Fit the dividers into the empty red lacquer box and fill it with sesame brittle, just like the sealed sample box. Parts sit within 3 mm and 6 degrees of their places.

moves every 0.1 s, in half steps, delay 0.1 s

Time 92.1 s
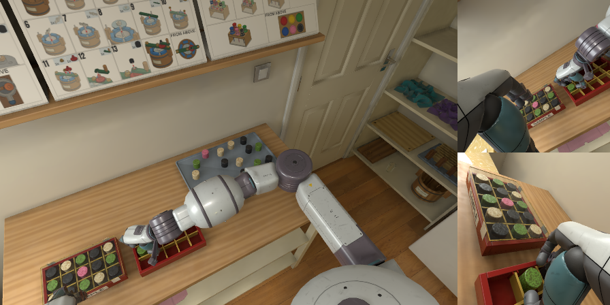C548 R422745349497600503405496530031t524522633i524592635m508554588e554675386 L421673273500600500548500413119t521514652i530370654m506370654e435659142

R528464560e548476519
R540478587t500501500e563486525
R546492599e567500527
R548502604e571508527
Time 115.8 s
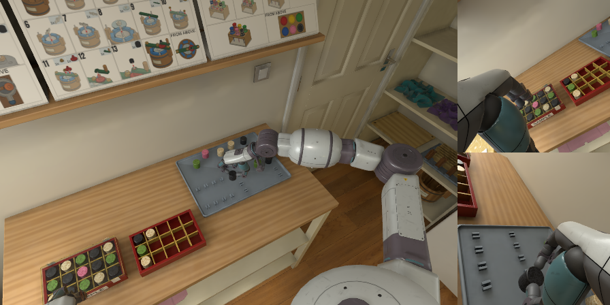C548 R502735424497600502405497530015t525533633i526582636m509555581e640673393 L421673273500600500548500413119t521514652i530370654m506370654e435659142

R418500414e435484515
R418500414e428486514
R417500416e423486512
R415502415e419486510
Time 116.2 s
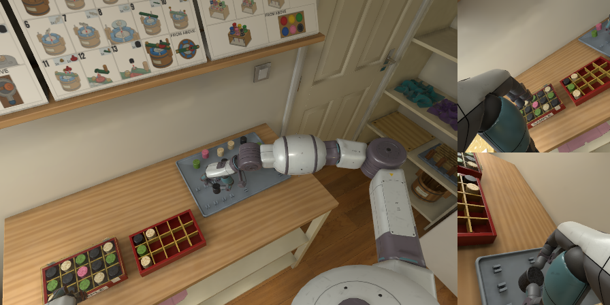C548 R487735408497600502405497530015t525533633i526582636m509555581e630670395 L421673273500600500548500413119t521514652i530370654m506370654e435659142

R415502415e418486508
R415498415e411486505
R417500416e411494503
R417500416e407494499
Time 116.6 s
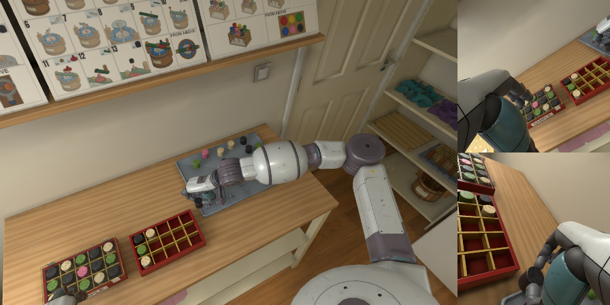C548 R467735389497600502405497530015t525533633i526582636m509555581e607667397 L421673273500600500548500413119t521514652i530370654m506370654e435659142

R417500416e408492495
R417500416e402492490
R417500416e403494486
R417498416e403494482
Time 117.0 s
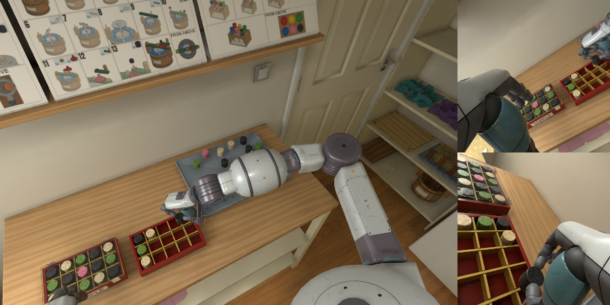C548 R452736374497600502405496530015t525533633i526582636m509555581e592666396 L421673273500600500548500413119t521514652i530370654m506370654e435659142

R419502416e400502478
R424502423e410502476
R437506435e425498476
R461516459
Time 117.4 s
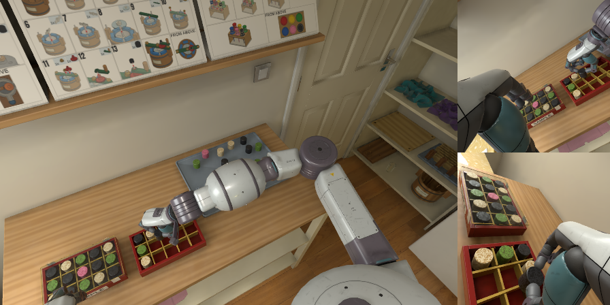C548 R436736358497600502405496530015t525533633i526582636m509555581e571665391 L421673273500600500549500413119t521514652i530370654m506370654e435659142

R481518483
R495512498
hold
hold
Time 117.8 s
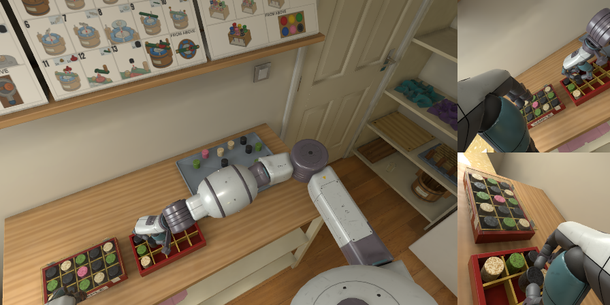C548 R432739354497600503405496530015t525533633i526582636m509555581e564667389 L421673273500600500548500413119t521514652i530370654m506370654e435660142

hold
hold
hold
R502510501
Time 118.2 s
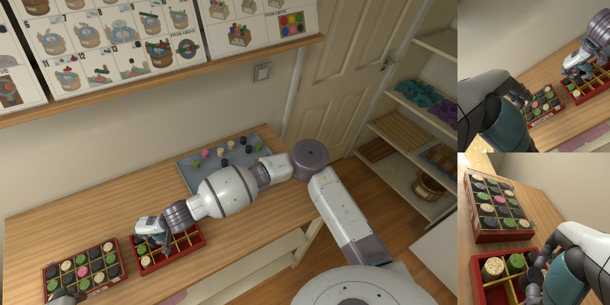C548 R432739354497600503405496530015t525533633i526582636m509555581e564667389 L421673273500600500548500413119t521514652i530370654m506370654e435660142

R499520502
R499532502
R499536502
R501534498
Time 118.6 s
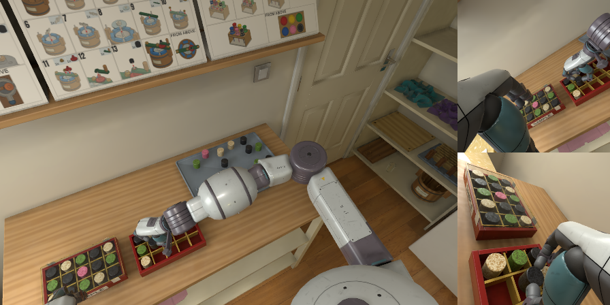C548 R432743355497600503405496530015t525533633i526582636m509555581e564669389 L421673273500600500548500413119t521514652i530370654m506370654e435660142

R501524498e496508498
R500510500 Le501496498
hold
hold
